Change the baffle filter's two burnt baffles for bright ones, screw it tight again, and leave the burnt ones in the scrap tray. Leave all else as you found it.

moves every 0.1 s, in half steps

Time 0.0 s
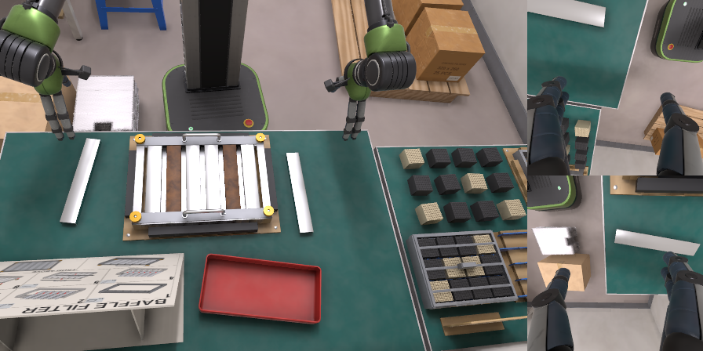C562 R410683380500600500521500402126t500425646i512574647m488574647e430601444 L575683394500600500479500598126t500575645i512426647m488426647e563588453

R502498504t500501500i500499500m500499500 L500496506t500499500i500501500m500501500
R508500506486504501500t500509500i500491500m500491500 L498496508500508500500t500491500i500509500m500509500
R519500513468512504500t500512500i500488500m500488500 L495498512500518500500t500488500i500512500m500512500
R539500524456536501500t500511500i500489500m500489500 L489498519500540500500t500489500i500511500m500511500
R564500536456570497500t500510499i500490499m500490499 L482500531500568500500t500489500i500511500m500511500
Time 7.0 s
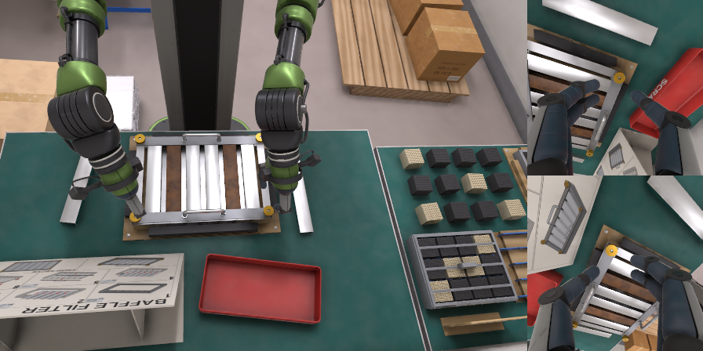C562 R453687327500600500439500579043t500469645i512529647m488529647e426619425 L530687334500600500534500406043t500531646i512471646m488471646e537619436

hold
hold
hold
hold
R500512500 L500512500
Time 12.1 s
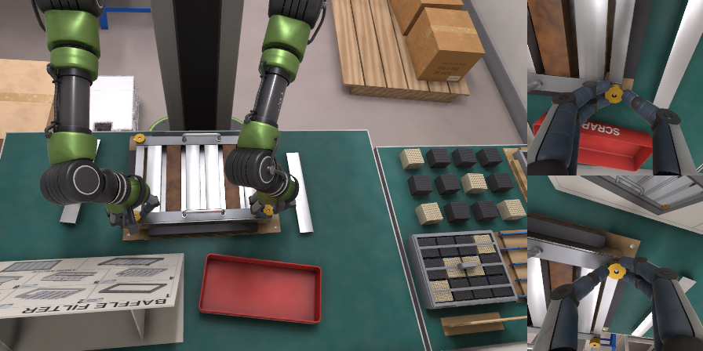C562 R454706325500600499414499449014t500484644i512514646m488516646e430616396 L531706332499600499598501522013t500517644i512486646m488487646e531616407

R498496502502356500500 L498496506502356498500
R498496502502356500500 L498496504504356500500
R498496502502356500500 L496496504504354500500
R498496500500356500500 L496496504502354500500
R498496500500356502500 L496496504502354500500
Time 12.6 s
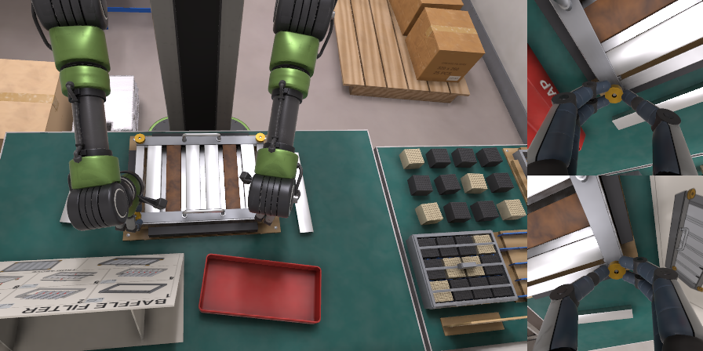C562 R453706325501600500497500400014t500484644i512514646m488516646e435611384 L531706333500600499534501594013t500517644i512486646m488487646e533611394

R498496500500354502500 L496496504502354502500
R498496498500354502500 L496496502502354502500
R498496498500354502500 L494496502502356502500
R498496498498354502500 L494496500502356502500
R498496498498354502500 L494496500500356502500t500476489i500519492m500518492
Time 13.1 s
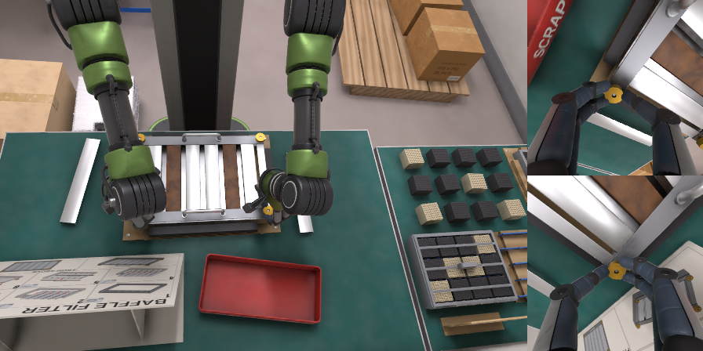C562 R453706325501600501583500444014t500484644i512514646m488516646e439612388 L530706333501600500438501578013t500516644i512485646m488486646e538613398

R498496496496354502500 L496496500500356502500
R500496496496354502500 L496496500498356502500
R500496496496354502500 L496498498498356502500
R502496496496354502500 L498498498498356502500
R502496498496354500500 L498498498498356502500
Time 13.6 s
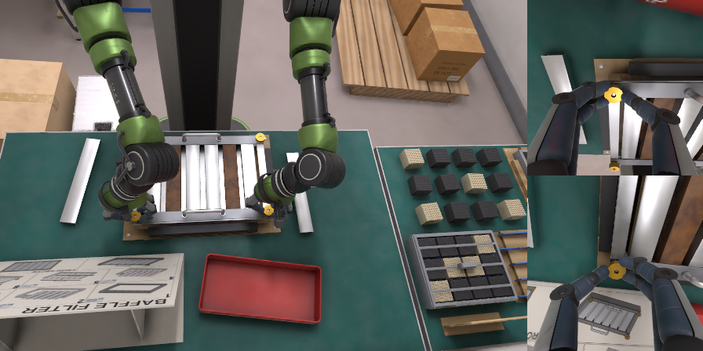C562 R453706325501600502592499540014t500484644i512514646m488516646e435617404 L530706333501600501401501489013t500516644i512485646m488486646e538618414

R502496498496356500500 L500496498498358502500
R502496498494366500500 L500496498496368502500
R502496498494384500500t500518492i500486494m500485494 L500496500496386502500t500482493i500515494m500515494
R502494498494412500500t500506498i500495498m500495498 L500496500496412502500t500494498i500505498m500505498
R502494498494438500500t500499500i500501500m500501500 L500498500496438502500t500501500i500499500m500499500
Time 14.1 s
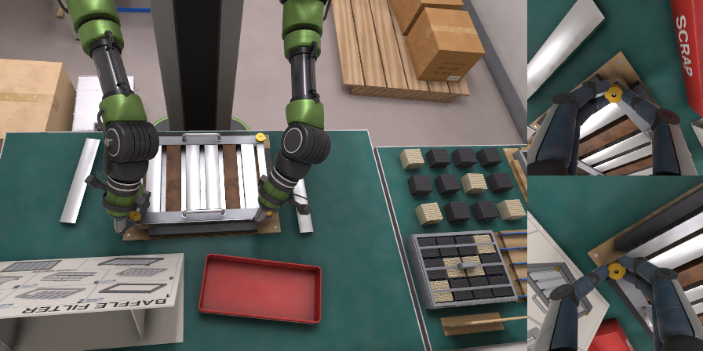C562 R453705324500600502528498596014t500484644i512514646m488516646e429619416 L530705332500600501444501417014t500517645i512485646m488486646e537619427

R502496498494462498500t500498500i500502500m500502500 Lt500502500i500498500m500498500
R502496498t500497500i500503500m500503500 L498498500498484500500t500503500i500497500m500497500
Rt500496500i500503500m500504500 Lt500504500i500496500m500497500
Rt500491500i500510500m500509500 Lt500509500i500490500m500489500
R500498502500500500500t500492501i500511500 Li500489500m500488500
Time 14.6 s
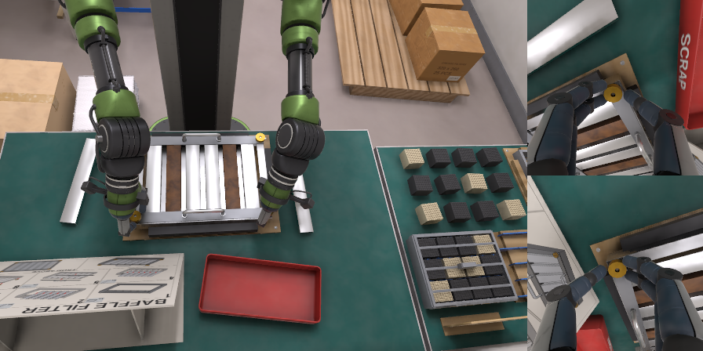C562 R453705324500600500512500599026t500478645i512520646m488522646e428619418 L530705332500600500458500409025t500522645i512479647m488480647e537619429

Li500492500m500491500
Ri500504500m500502500 Li500497500m500497500
Ri500500501 Li500501500
Ri500499500 Lm500501500
R500500502 Li500501500
hold
R500502502
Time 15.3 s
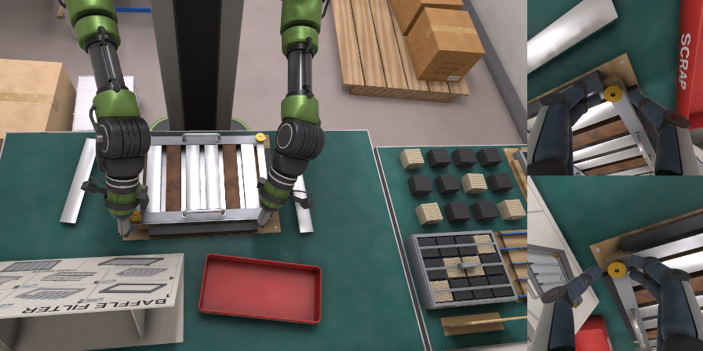C562 R453705324500600500512500599038t500472646i512527647m488527646e428619418 L530705332500600500458500409038t500528645i512473647m488473647e537619429

hold
hold
hold
R500496502500532500500 L500496502500530500500
R500492502500566500500 L500494504500564500500
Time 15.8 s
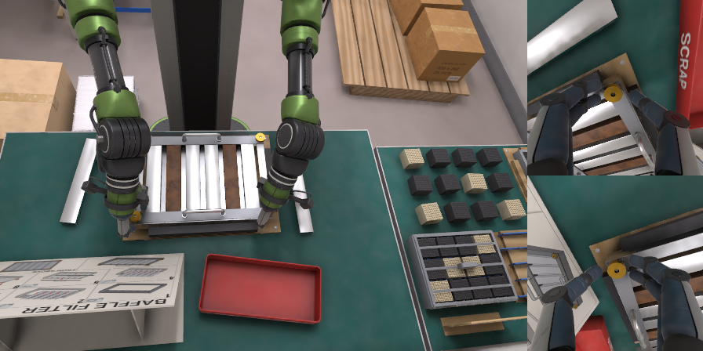C562 R453705324500600500516500599038t500472646i512527647m488527646e428619418 L530705332500600500455500411038t500528645i512473647m488473647e537619429

R500492502500602500500 L500492502500602500500
R498492500500624500500 L500492502500624500500
R498494500500638502500 L498494500500638502500
R498496498500644502500 L498496502500644502500
R498496500500646504500 L498496502500646504500
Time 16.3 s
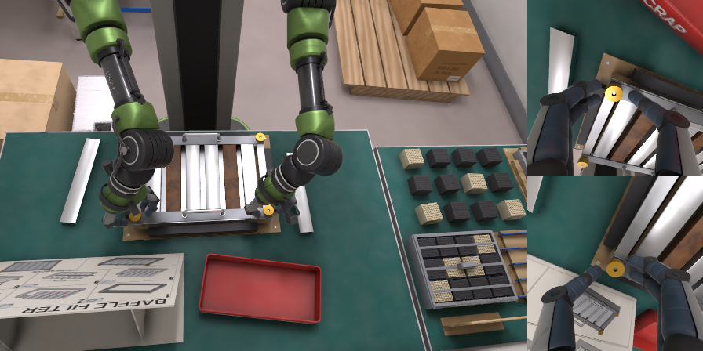C562 R453705325501600500583499555038t500472646i512527647m488527646e433618408 L530705332501600500404501473038t500528645i512473647m488473647e538618418

R498496502502646502500 L498496504502646502500
R498496504502646502500 L498496504502646502500
R498496506504646502500 L500496506504646500500
R500498506504646502500 L500496506504646500500
R500496506504644500500 L500496506504646498500
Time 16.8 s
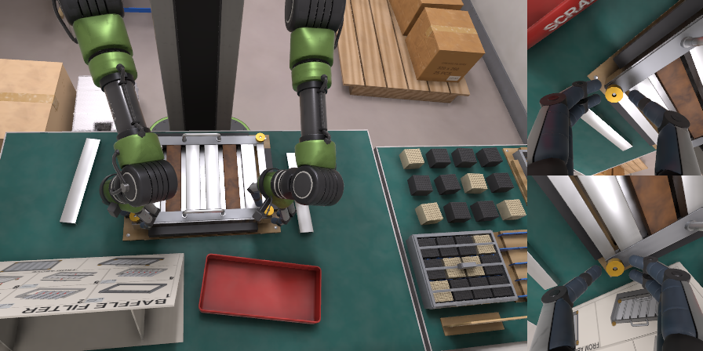C562 R453704325500600499591499458038t500472646i512527647m488527646e439614391 L530705332500600498427501568038t500528645i512473647m488473647e538614401

R500496504504644500500 L500498504504646498500
R500496504502646498500 L502498504502646498500
R500496504502646498500 L502496504502646498500
R500498504502646498500 L502496504502646498500
R502498502502646498500 L502496504502646498500
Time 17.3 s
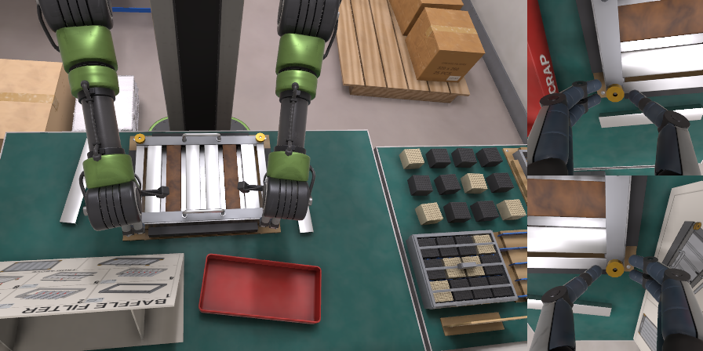C562 R453704325500600499512499401038t500472646i512527647m488527646e436611384 L531704332499600499520501598038t500528645i512473647m488473647e534612394

R502498502502646498500 L502498504502646498500
R502498504502646498500 L502498502500646498500
R500496504502646498500 L502498502500646498500
R500496504500646498500 L500498502500644498500
R502498502500646498500 L500498502500644498500
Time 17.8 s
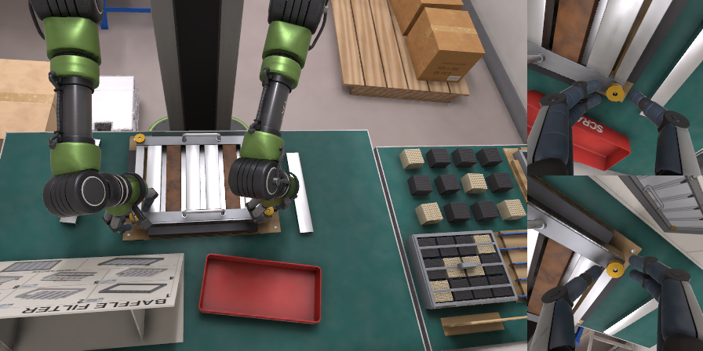C562 R454704325499600500421499438038t500472646i512527647m488527646e430615393 L531704332499600500594501534038t500528645i512473647m488473647e531615405

R502498502500646498500 L500498502498646498500
R502498500498646498500t500504500i500496500m500496500 L502498500498646498500t500497501i500504500m500504500
R500500500498646498500t500505500i500495500 L502500500496646498500t500496501i500505500m500505500
R500502500498644498500t500505500m500495500 L500502500496644500500i500505500m500505500
R500504500496636500500t500505500i500495500m500496500 L500504500496636500500t500495500i500505500m500505500
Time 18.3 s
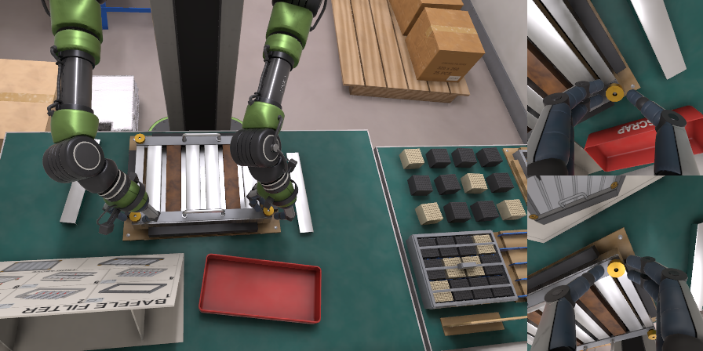C562 R454705325500600502406499535030t500477646i512523646m488524646e428619410 L531705332500600502578501438031t500525646i512477647m488477647e534619422

R500504500496622500500t500505500i500495500m500496500 L500504500496622502500t500494500i500505500m500505500
R500502498494584500500t500505500i500495500m500496500 L500502498496584502500t500494500i500505500m500505500
R502500498494546500500t500501500i500495500m500496500 L500500498496546502500t500494500i500505500m500505500
Rt500499500i500495500m500496500 Lt500500499i500505500m500505500
Ri500495500m500499500 Li500505500m500505500
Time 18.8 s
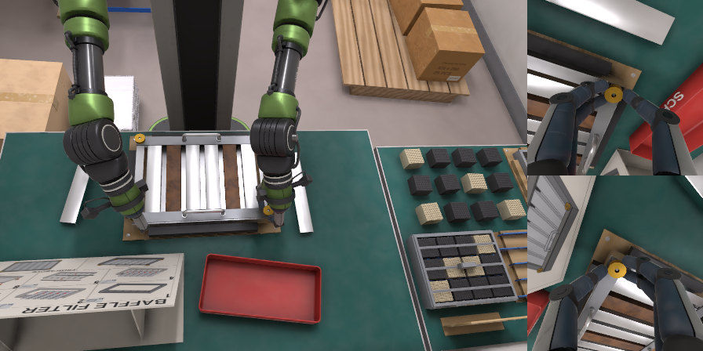C562 R454705324500600500439500579021t500481646i512518647m488519647e427619418 L531705332500600501533500406018t500518646i512483647m488483647e536619429

Rt500507498i500496499m500497499 Lt500495498i500502499m500502499
R500498500500500500500t500513495i500492496m500492497 Lt500489497i500506498m500506498
Rt500517493i500489495m500488496 Lt500485495i500509496m500508496
Ri500488495 Lt500488496
R500498502t500511496i500490497m500490497 Lm500508497
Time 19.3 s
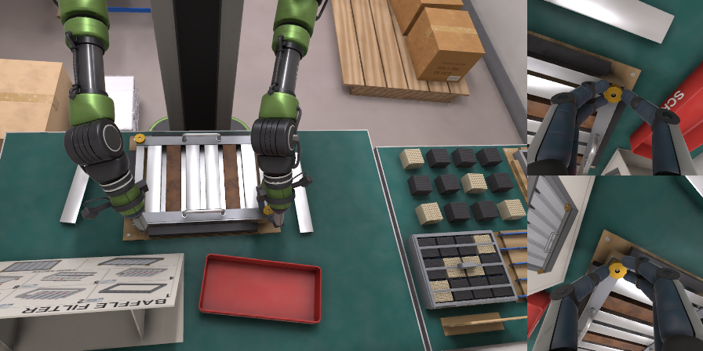C562 R454706324500600500440500580015t500485644i512516646m488517646e427619418 L531705332500600500533500406015t500516645i512484647m488485646e536619429

R500498502500484500500t500508497i500491497m500492497 L500498502500484500500
R500498502500454500500 L500498504500454500500t500489496
R500498502500418500500 L500500504500418500500
R500498502500388500500t500509497i500492497m500493498 L500500504500388500500t500488496i500510497m500509497
R500498502498368498500t500511496i500491497m500492497 L500498504500368498500t500486494i500511496m500510496
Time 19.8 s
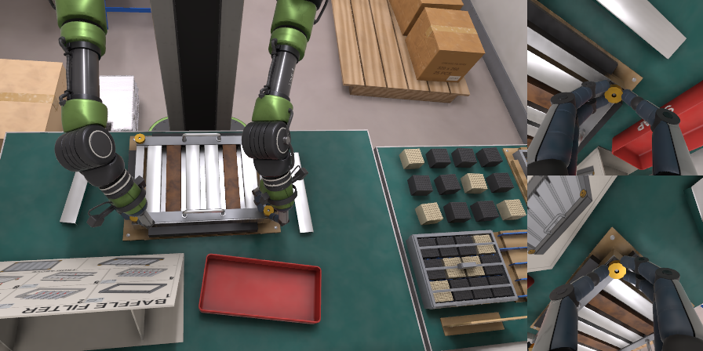C562 R454706324499600501415499553016t500484644i512516646m488517646e428619414 L531706332499600501564501423015t500517645i512484646m488485646e535619425

R500498502498360498500t500513496i500490497m500491497 L500498504500360498500t500484494i500512496
R500498502500356496500t500514494i500489496m500489496 L500498504500356496500m500510496
R500498502500356498500 L500498504500356498500
R500498502502354498500 L500498504502354498500
R498498502502354500500t500514495 L498498504502354498500
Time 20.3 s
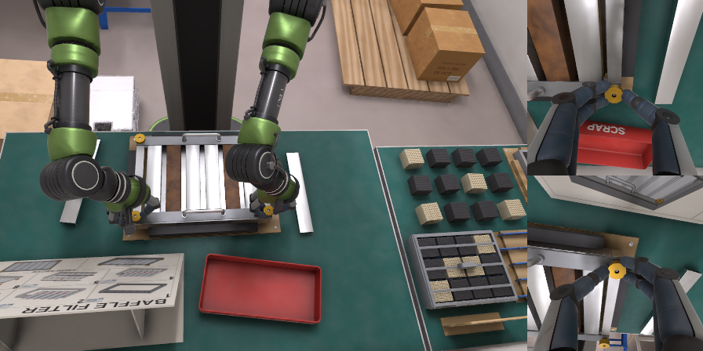C562 R454706325499600499409499458015t500484644i512515646m488517646e429616398 L531706332499600499599501512014t500516645i512485646m488485646e531616409

R498496502502354500500 L498498504504354498500
R498498502502356500500 L498498504504356500500
R498498500502356500500 L496498504502356500500
R498498500502356502500 L496498504502356500500
R498498500502354502500 L496498504502356502500
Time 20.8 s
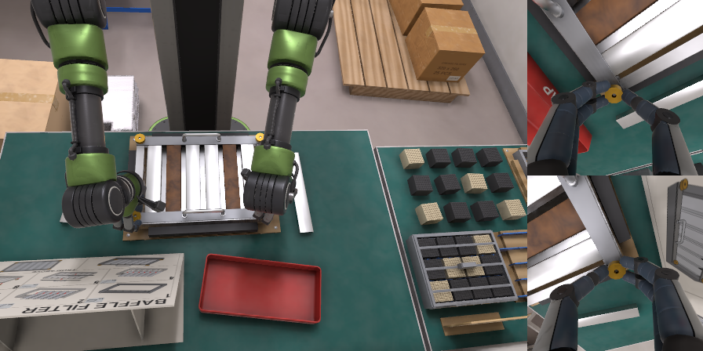C562 R453706325501600499487499401015t500484645i512515646m488516645e435611384 L531705333501600499543501590014t500517645i512485646m488485646e532612395

R498498500502354502500 L496498502502354502500
R498498500502354502500 L496498502502354502500
R498498498500354502500 L496498502502354502500
R498498498500354502500 L496498500500356504500
R498498498498354504500 L496498500500356504500
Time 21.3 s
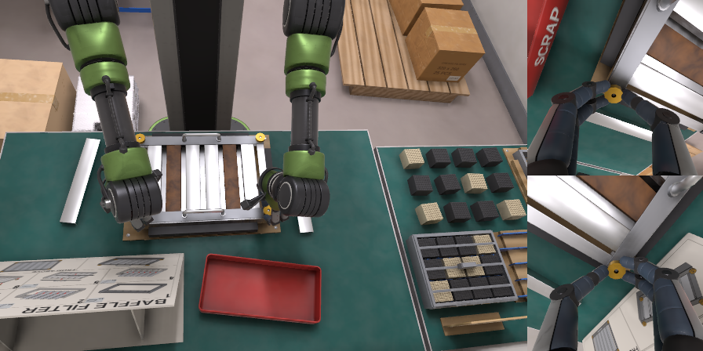C562 R453705325502600500577499436015t500483645i512515646m488516645e439612387 L530705333501600500446501584014t500516645i512485646m488485646e537613397

R500498498498354504500 L496498500500356504500
R500498498498354502500 L496498498500356502500
R500498498498354502500 L498498498500356502500
R500498498496354502500 L498498498500356502500
R502498498496354502500 L498498500498356502500
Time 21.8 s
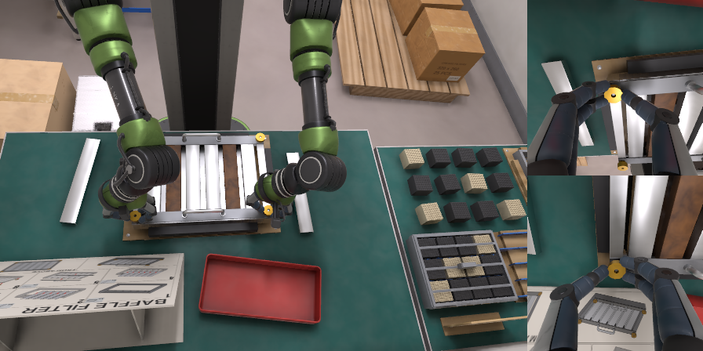C562 R453705325501600501595499531015t500483645i512515646m488516645e436617402 L530705332501600501400501499014t500516645i512485646m488485646e539617412

R502498498496354500500 L500498500498356502500
R502498498496362500500 L500498500498362500500
R502498500496374500500 L500498500498376500500
R502498500494398500500t500508497i500495498m500495498 L500498500496398502500t500492497i500506498m500505498
R502498500494424500500t500499500i500499500m500499500 L500498500496426502500t500499500i500501500m500500501
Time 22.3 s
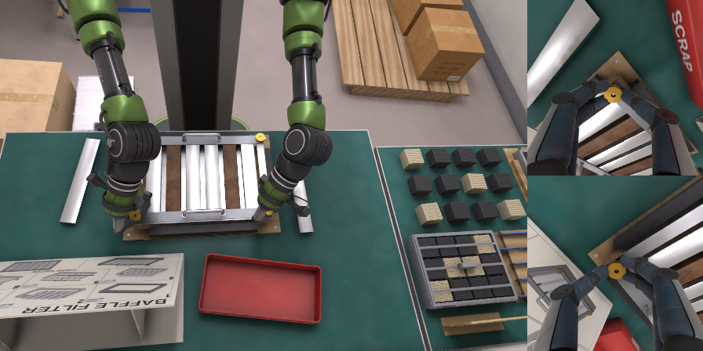C562 R453705324500600502533498594015t500484645i512515646m488516645e429619415 L530705332500600501440501420014t500516645i512484647m488485646e537619427

R502498500496452500500t500498500i500501500m500501500 L500498500496452500500t500502500i500499500m500499500
Rt500497500i500502500m500502500 L500498502498476500500t500503500i500498500m500498500
Rt500497500i500504500m500504500 L500500502t500504499i500497499m500497499
R500498500t500492500i500509500m500509500 Lt500508500i500492500m500492500
Rt500492501i500510500m500509501 Lt500509500i500489499m500490500
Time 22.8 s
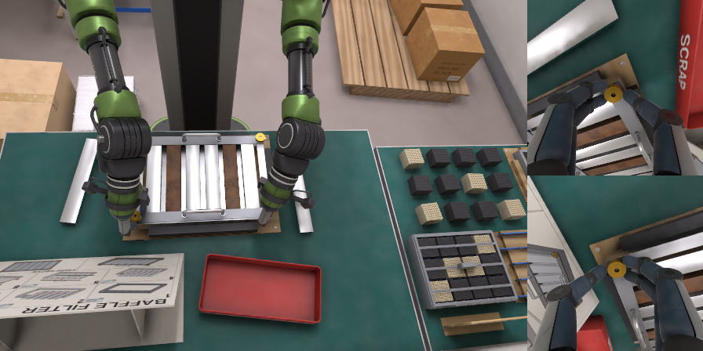C562 R454705324500600500512500599025t500479645i512520646m488521646e428619418 L530705332500600500458500409024t500521645i512480646m488480646e537619429

Rm500506501 Li500492500m500493500
Ri500504500 Li500496500m500496500
R500498502498504500500i500501500m500501500 L500498502500504500500
R498496502500530500500t500499500 L500496502500532500500
R498494504500564500500 L500494502500564500500i500501500
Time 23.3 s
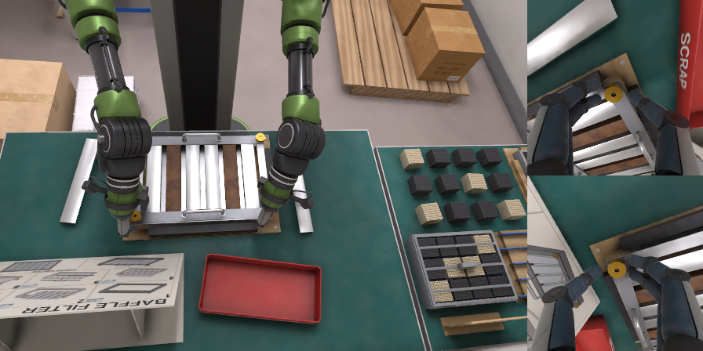C562 R453705324500600500516500599038t500472646i512528646m488527647e428619418 L530705332500600500454500411038t500528645i512472647m488473646e537619429

R498494502500600500500 L500494502500600500500
R500494500500624500500 L498494502500624500500
R498494500500638502500 L498494500500638502500
R498494500500644502500 L496494502500642502500
R498496502500644502500 L498496502500644502500
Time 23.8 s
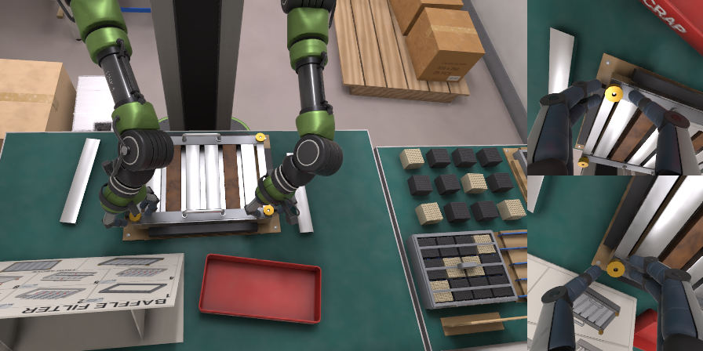C562 R453704325501600500583499555038t500472646i512528646m488527646e433618408 L530704332501600500404501473038t500528645i512473647m488473646e538618418

R500496502502644502500 L498496504502646502500
R500498504502646502500 L500496504502646502500
R498498504504646502500 L500496504504646500500
R498498506504646502500 L500496506504646500500
R500496504504646500500 L500496506504646500500
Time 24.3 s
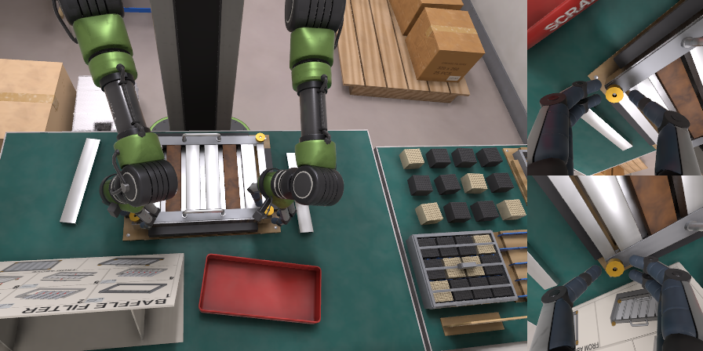C562 R453704325500600499591499458038t500472646i512528646m488527646e439614391 L530704332500600498427501568038t500528645i512473647m488473646e538614401

R500496504504646500500 L500498506504646500500
R500496504502646498500 L500498504502646498500
R500496504502646498500 L502496504502646498500
R500498506502646498500 L502496504502646498500
R502496504502646498500 L502496504502646498500
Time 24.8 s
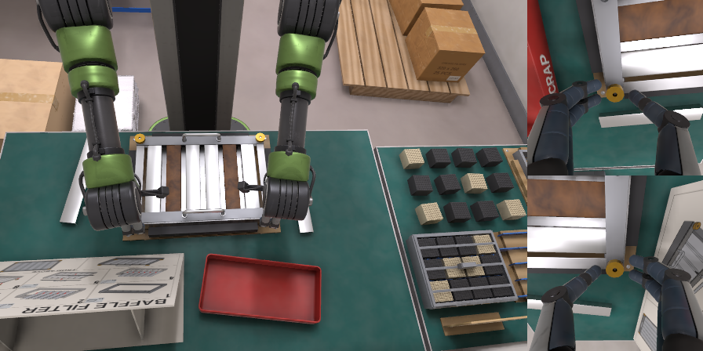C562 R453704325500600499511499401038t500472646i512528646m488527646e436611384 L531704333499600499520501598038t500528645i512473647m488473646e534612394

R502496504502646498500 L502498502500646498500
R502498502502646498500 L502498502500646498500
R502498502502646498500 L502498502500646498500
R502498502502646498500 L500498502500646498500
R500498502500646498500 L500498502498646498500
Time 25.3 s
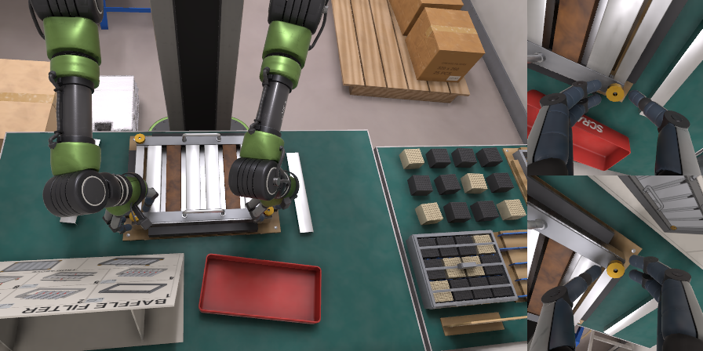C562 R454704325499600500421499438038t500472646i512528646m488527646e430615393 L531704332499600501594501534038t500528645i512473647m488473646e531615405

R500498502498646498500 L500498502498646498500
R500498502498646498500t500505500i500496500m500496500 L500498500498646498500t500497500i500504500m500504500
R500498500498646498500t500506500i500495500m500495500 L502500500498646498500t500496500i500505500
R500500500498644498500 L500502500496644500500i500505500m500504500
R500504500496636500500t500506500i500495500m500495500 L500504500496636500500t500496500i500505500m500504500
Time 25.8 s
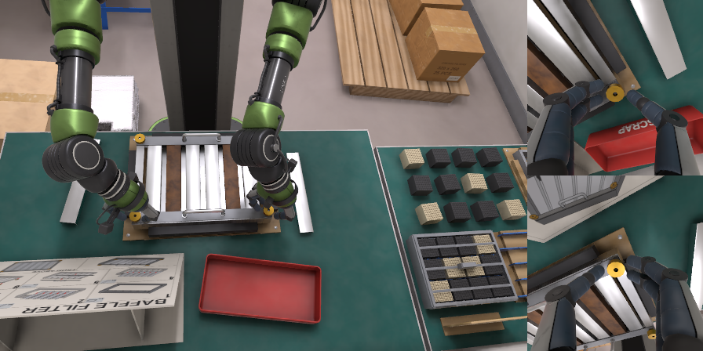C562 R454704325499600502403499525031t500476646i512524646m488524646e428619411 L531704332500600502584501446032t500525645i512476647m488476646e534619422

R500506500496622500500t500506500i500495500m500495500 L500504500496620502500t500496500i500505500m500504500
R502504498496584500500t500506500m500495500 L500502498496584502500i500505500m500504500
Rt500501500i500495500m500495500 Lt500496500i500505500m500504500
R500500498496518500500i500495500m500495500 Lt500496500i500505500m500504500
Rm500500499 Li500502500m500504500
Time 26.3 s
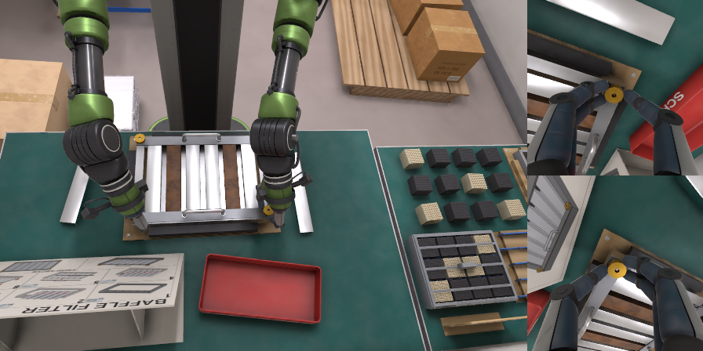C562 R454705324500600501439500579020t500481646i512518647m488518647e427619418 L531705332500600501534501406020t500519645i512483647m488482646e536619428

Rt500505498i500498499m500497499 L498500502498502500500t500496501i500499500m500504501
R500498500t500512496i500494497m500493497 L500500502t500501500m500504500
Rt500517493i500490496m500488496 Lm500502500
Rt500514494 Lt500494498i500507498m500504498
Rt500510496i500492497m500490497 Lt500489496i500510497m500508497
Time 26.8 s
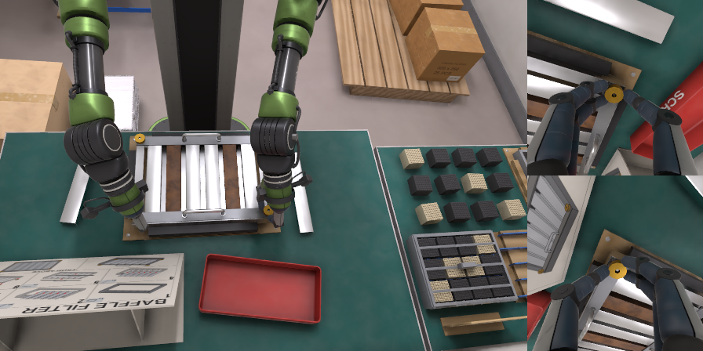C562 R454705324500600500440500580015t500485645i512517646m488518646e427619418 L531705332500600500533500405018t500519645i512482647m488484647e536619429

Rt500509497 Lt500492498i500507498m500505498
Lt500492497i500507497m500506497
R498496500 Lt500491496i500508497m500508497
Lt500490496i500509497
R500496500
Rt500511495i500492497m500489496
Rt500513495i500490497m500488496
Rt500514494i500489496m500487495
R500496502500482500500 L500498502500482500500
R500496502500452500500 L500498502500452500500
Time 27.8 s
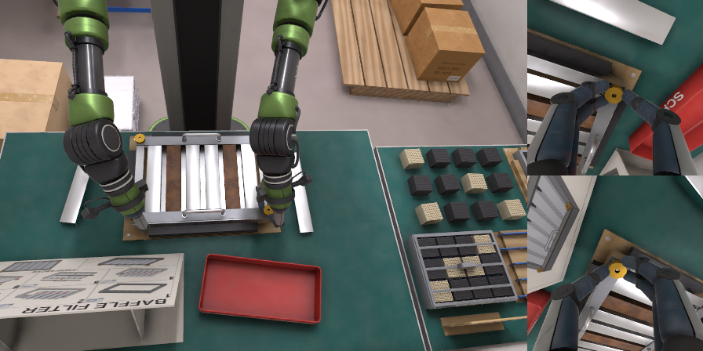C562 R454705324500600500436500577015t500484645i512516646m488517646e427619418 L531705332500600500537500407015t500517645i512484646m488485646e536619429

R498496502500418500500 L500498502500418500500
R500496502500388500500 L500498502500390500500
R500496502498370500500 L502498502498370500500t500489496
R500496502498360498500 L502498504498360498500
R500496502500356498500 L500496504500356498500t500487495i500510497m500509497
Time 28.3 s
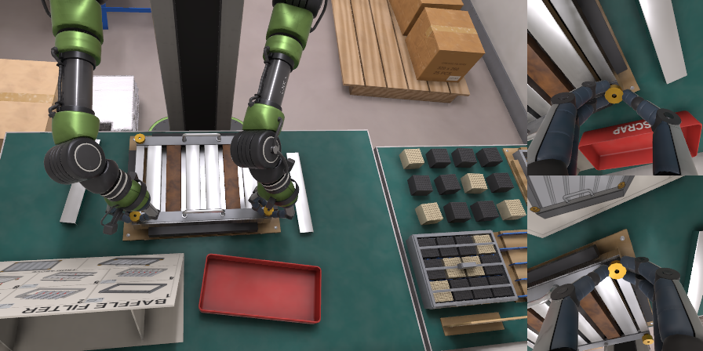C562 R454705325499600500400499508015t500484645i512516646m488517646e428618408 L531705332499600500593501463015t500517645i512484646m488486646e534619419

R498496502500354498500 L500498504502356498500t500486494i500511496m500510496
R498496502502354498500 L500498504502356498500t500485494m500511496
R498496500502354498500 L500498504502356498500
R498496500502354500500 L498496504502356498500i500511496
R498496500502354500500t500515494i500492497 L498496504502356500500
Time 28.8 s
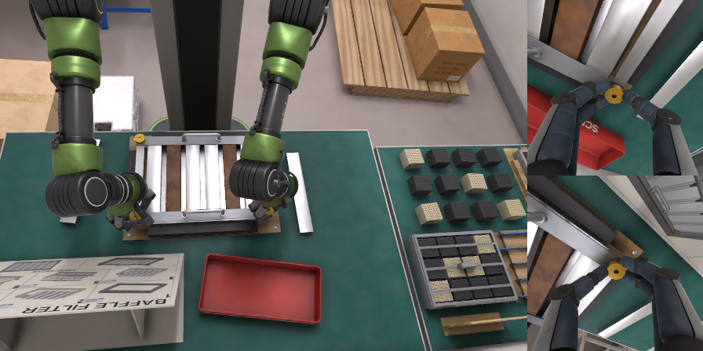C562 R454705325500600499433499426015t500483645i512515645m488516646e431614391 L531705333500600499586501550014t500517644i512485646m488486646e531614402

R498496500502356500500 L498496504502356500500
R498496500502356500500 L496498504502356500500
R498496500502356502500 L496496504504356502500t500488496i500509497m500509497
R498496500502354502500 L496496502502356502500t500489496i500508497m500507497
R498496500502354502500 L496496502502356502500t500487496i500509497m500509497
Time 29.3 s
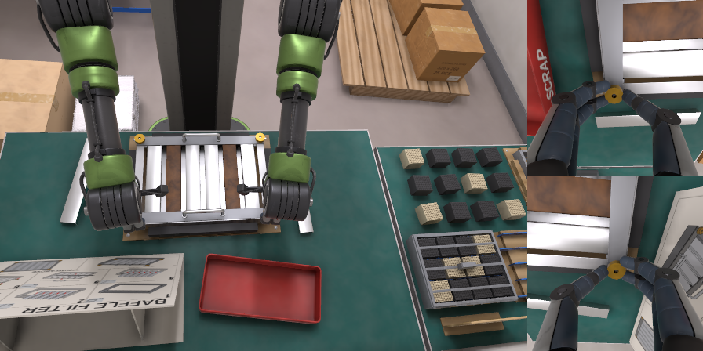C562 R453705325501600500536499407015t500483645i512515646m488516646e437611383 L531705333500600499493501600015t500517645i512485646m488485646e534611393

R498496500500354502500 L496498502502356502500t500486494i500510496m500510496
R498496500500354502500 L496498502500356502500t500485494i500511496m500511496
R498496498498354502500 L496498500500356502500
R500496498498354502500 L496498500500356502500t500487495i500510496m500510496
R500496498498354502500 L496498500500356502500t500486495i500511496m500511496
